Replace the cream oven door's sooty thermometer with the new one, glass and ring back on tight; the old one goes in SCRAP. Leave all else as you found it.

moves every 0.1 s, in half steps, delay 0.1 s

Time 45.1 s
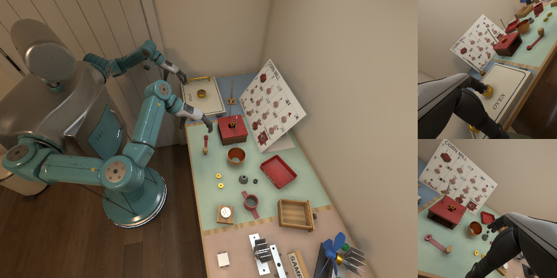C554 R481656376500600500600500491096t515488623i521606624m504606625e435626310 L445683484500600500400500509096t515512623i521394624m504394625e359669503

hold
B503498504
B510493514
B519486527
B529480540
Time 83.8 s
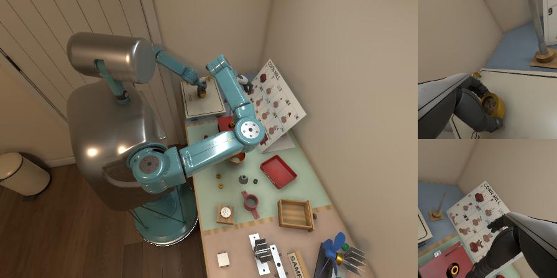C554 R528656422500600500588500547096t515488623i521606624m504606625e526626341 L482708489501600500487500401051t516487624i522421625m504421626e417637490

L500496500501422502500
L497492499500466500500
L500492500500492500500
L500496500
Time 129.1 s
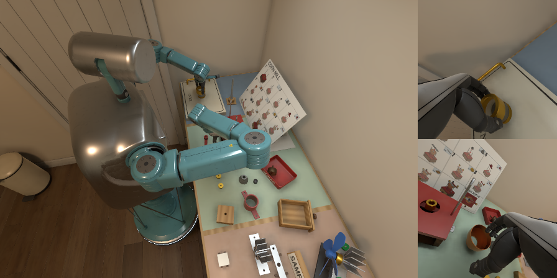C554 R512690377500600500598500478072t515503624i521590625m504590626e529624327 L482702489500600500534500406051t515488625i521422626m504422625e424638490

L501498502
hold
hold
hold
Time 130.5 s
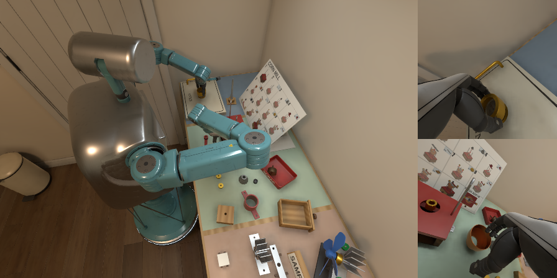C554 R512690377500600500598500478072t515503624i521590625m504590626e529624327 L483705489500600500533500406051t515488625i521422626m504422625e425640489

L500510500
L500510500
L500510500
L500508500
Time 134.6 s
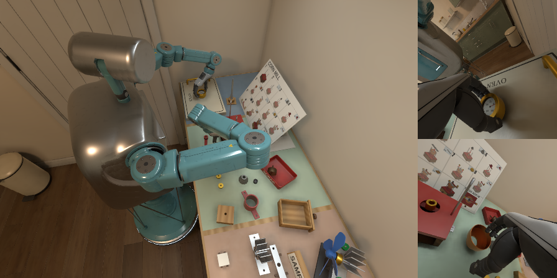C554 R512689377500600500598500478072t515503624i521590625m504590626e529624327 L482708489500600500583500556051t515487625i521421626m504421625e442638481

hold
L500500500500500500500
hold
hold
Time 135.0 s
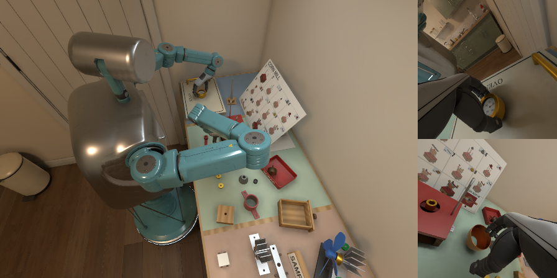C554 R512690377500600500598500478072t515503624i521590625m504590626e529624327 L482708489499600499585501553051t515487625i521422626m504421626e442638481

hold
L500500500
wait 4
L502500499500498500500t500491499i500507499m500504499
L504500499502494499500t500499500i500501500m500501500
L504500499501488497500t500501500i500499500m500499500
L504500499499478498500t500502500i500499500m500499500
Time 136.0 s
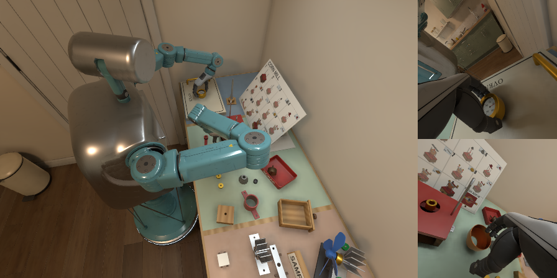C554 R512690377500600500598500478072t515503624i521590625m504590626e529624327 L482708489499600500583500556053t514488625i521421626m504420626e442639481

L501502497500444500500t500502500i500498500m500498500
L499502498500410500500t500503500i500498500m500498500
L498500501500394500500t500505500i499493500m500494500e434502537
L500500500500390500500i500494500
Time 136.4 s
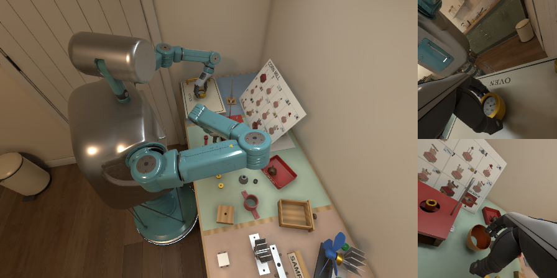C554 R512690377500600500598500478072t515503624i521590625m504590626e530624327 L482708489500600500549500587058t514491625i521418626m504418626e434640485

L499500498500388500500t501502500i500496500
L499498498499388498500e391490539
L499498498499390498500
L499500498499390498500i500501500
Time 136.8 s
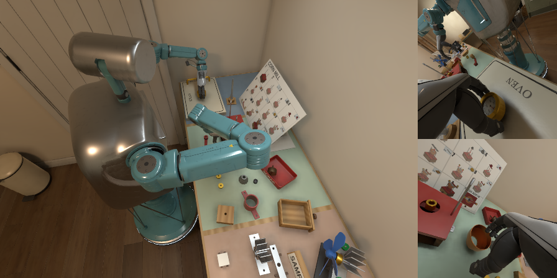C554 R512689377500600500598500478072t515503624i521590625m504590626e530624327 L482708489499600501472499596066t515494625i521412626m504413626e413638493

L499500498499392498500e406478513
L499500498499398498500
L501500497499412498500
L501500497499428498500
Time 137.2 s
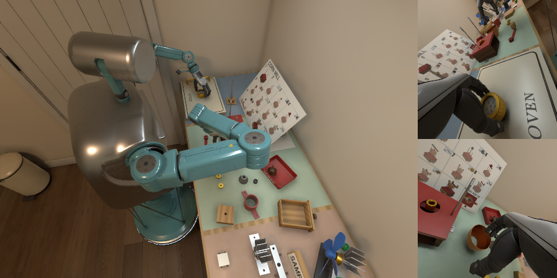C554 R512689377500600500598500478072t515503624i521590625m504590626e529624327 L482708489499600501414499551066t515494625i521413626m504413626e397634494

L501500497499436498500
L499500498497438499500
L499500498497438499500
L500500500500438500500
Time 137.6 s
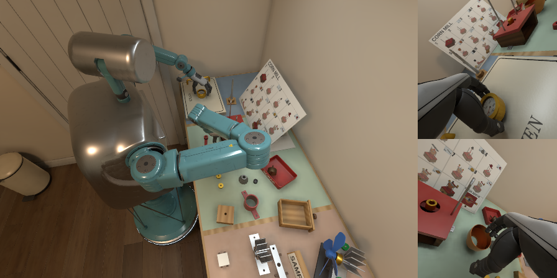C554 R512690377500600500598500478072t515503624i521590625m504590626e529624327 L482708488500600500400500507066t515494625i521413626m504413626e392632494

L502500499500436500500
L503500501500424500500
L503500503500410500500
L503498503502398499500
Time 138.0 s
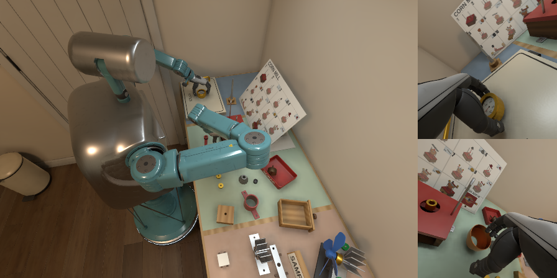C554 R512690377500600500598500478072t515503624i521590625m504590626e529624327 L482709488499600499410499457066t515494625i521413626m504413626e395635494

L503498503502392499500e575520497
L503500501502390499500
L501500504502388499500
L499502503500388500500e594524479
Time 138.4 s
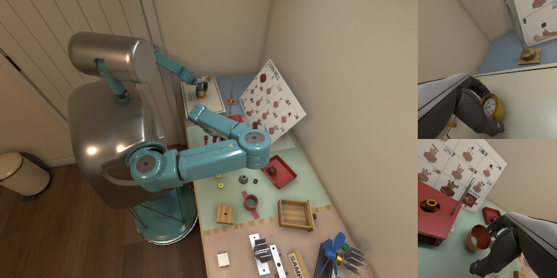C554 R512690377500600500598500478072t515503624i521590625m504590626e529624327 L483708489501600500465500407066t515494625i521413626m504413626e411640492

L498500501499388503500
L500498500501412502500
L499502498501454502500
hold
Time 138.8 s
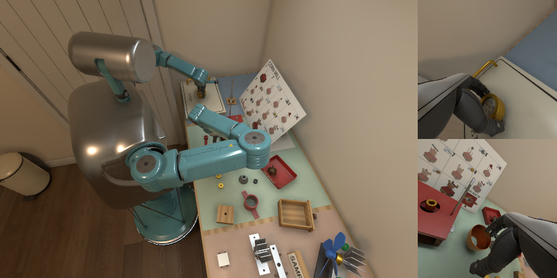C554 R512690377500600500598500478072t515503624i521590625m504590626e529624327 L483708489501600500532500405066t515494625i521413626m504413626e424644488

hold
hold
L500500500t500498500m500503500
L500500500500502500500t500495500i500503500m500505500
L500500500500504500500
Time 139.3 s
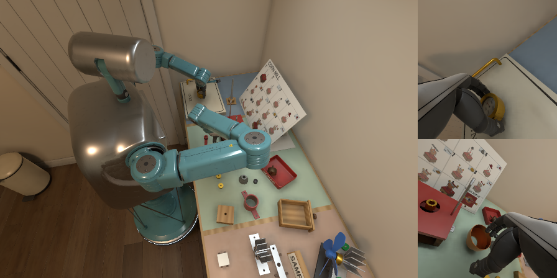C554 R512690377500600500598500478072t515503624i521590625m504590626e529624327 L483708489500600500533500406064t515493625i521413626m504414626e424644488

Lt500496500m500505500
L500500500500502500500t500496500i500503500m500505500
L500500500500504500500t500496500i500503500m500506500
L500500500498506501500t500501500i500503500m500500499
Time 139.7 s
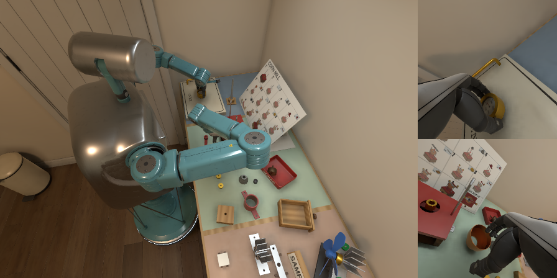C554 R512690377500600500598500478072t515503624i521590625m504590626e529624327 L483708489500600500531500405055t516488625i521417626m504419626e424644489

L500500500498514501500i500504500
L500500500500550500500i500505500
L499500498500588500500e436474524
L499500498500606500500t500496500i500503499m500501500
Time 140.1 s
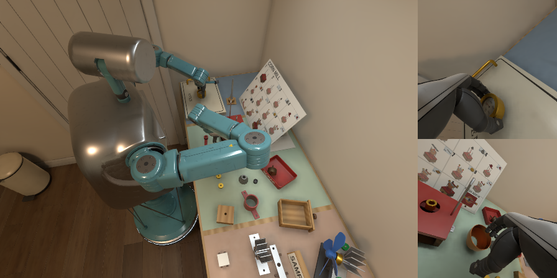C554 R512690377500600500598500478072t515503624i521590625m504590626e529624327 L483708489500600500507500400055t516490625i521420626m504419625e417642491

L499500496500610500500t500489499i500506499m500503500
L499500496500612500500t500483498i500510498m500505499
L499500498499610498500e412474507
L500498500499602498500t500484498i500513498m500506499
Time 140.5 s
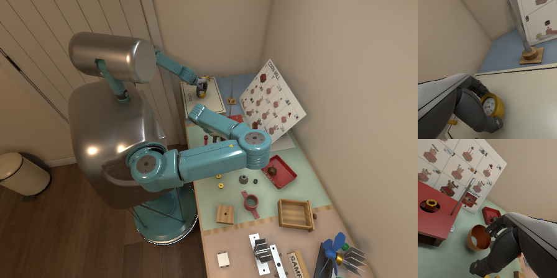C554 R512690377500600500598500478072t515503624i521590625m504590626e530624327 L483709488499600500433500425052t516487624i521421625m504420625e398637494

L497500499498596501500e452474500
L498500501498584501500
L498498501497570499500
L498498501499562498500
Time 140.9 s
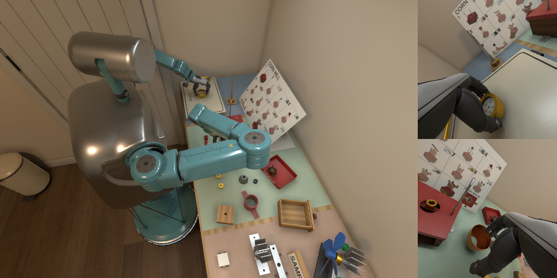C554 R512690377500600500598500478072t515503624i521590625m504590626e529624327 L482709488499600500402499481051t515487624i522421625m504421625e392633494

L501500502500560500500
L501500502500562500500
L499498503500564500500e526496502
L499498503500564500500
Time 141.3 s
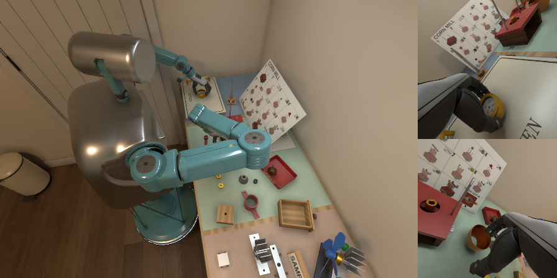C554 R512690377500600500598500478072t515503624i521590625m504590626e529624327 L482709488500600500403500525051t516487624i522421625m504421625e395632494

L501500502502572499500
L499500503500590500500
L499498503500606500500
L501500502500612500500e601516487
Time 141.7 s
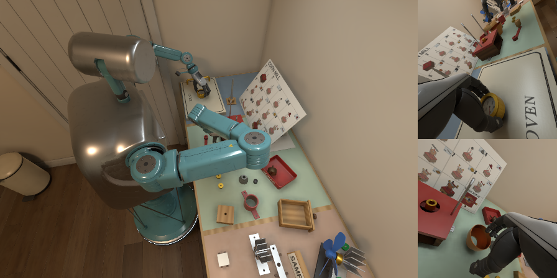C554 R512689377500600500598500478072t515503624i521590625m504590626e529624327 L482709488500600500432500573051t517487624i522421625m504421625e406636494

L501500502500612500500
L501498502501614502500
L501498502501614502500
L501498502501614502500e601502454
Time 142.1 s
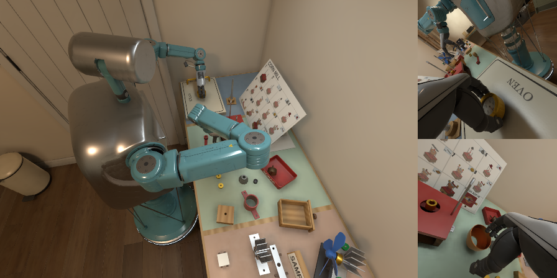C554 R512690377500600500598500478072t515503624i521590625m504590626e530624327 L482709489501600500506500600051t517487624i522421625m504421625e428639488

L501498502503612501500
L503498501503612501500
L503498501503596501500
L502498499501556504500
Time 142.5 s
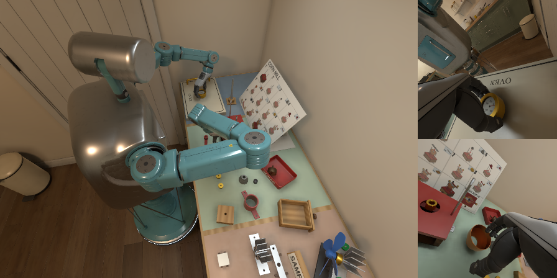C554 R512690377500600500598500478072t515503624i521590625m504590626e529624327 L482709489501600499575500566051t517487624i522421625m504421625e441638482

hold
L502498499503504501500
hold
hold
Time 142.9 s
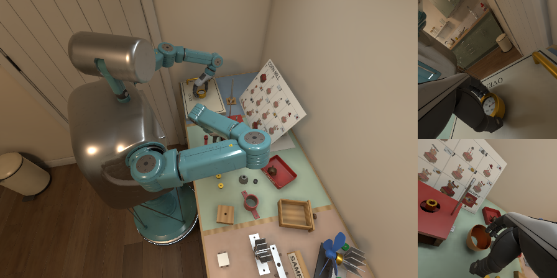C554 R512690377500600500598500478072t515503624i521590625m504590626e529624327 L482709489500600500584500554051t517487624i522421625m504421625e442638481

L502498499501498502500t498486498i499510499m501505499
L502498499500496500500t499494500i499504500m500502500
L502498499500490500500t500501500i500499500m500499500
L499498498503478501500e499496504
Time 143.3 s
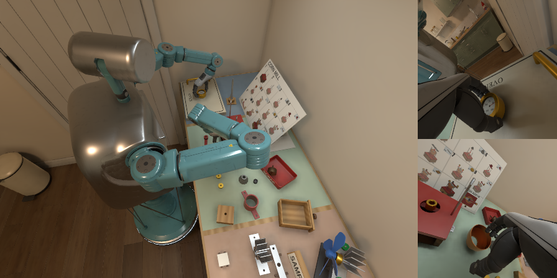C554 R512690377500600500598500478072t515503624i521590625m504590626e529624327 L482709489501600499582500557053t516488625i522420626m504420625e442638481

L499500498503444501500t500502500i500499500m500499500
L499500498500410500500t500502500i500498500m500498500
L498500501500392500500t500505500i500495500m500495500e436502537
L498500501500390500500i500494500m500494500
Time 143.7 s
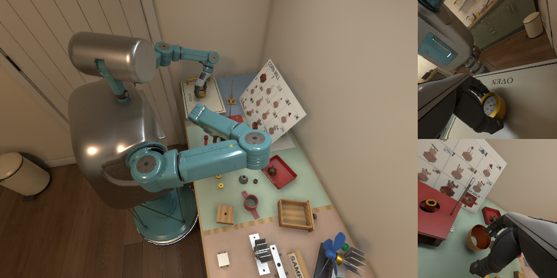C554 R512690377500600500598500478072t515503624i521590625m504590626e529624327 L482709489500600500540500592058t516491625i522417626m504417625e434639485

L499500498500390500500t499503500i499496500
L497500499498390501500e396490537
L497500499498388501500
L499500498500388500500
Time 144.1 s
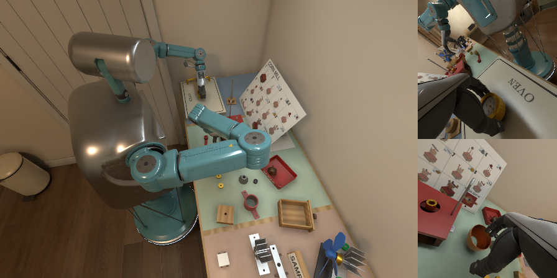C554 R512690377500600500598500478072t515503624i521590625m504590626e529624327 L482709489499600500462499593065t516494624i521413626m504413625e413637493

L499498498499392498500
L500500500501396497500e418470507
L500500500499412498500
L501498497499432498500
